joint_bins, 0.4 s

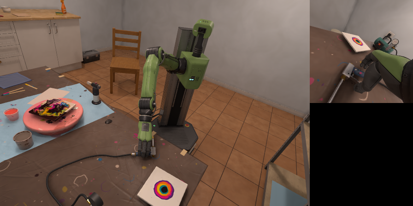R joints -54 145 77 3 150, 664 -425 777, 14 -3 -99, 98 -13 14, 61, tips 14 9 124, 21 85 126, 4 86 125, -12 86 122. Torso joints 444. Camera 1204 -559 1431, -80 21 -56, 16 98 14

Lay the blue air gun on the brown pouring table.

149 119 137 132 116 236 128 125 128 128 131 128 128 131 128 128 131 128 128
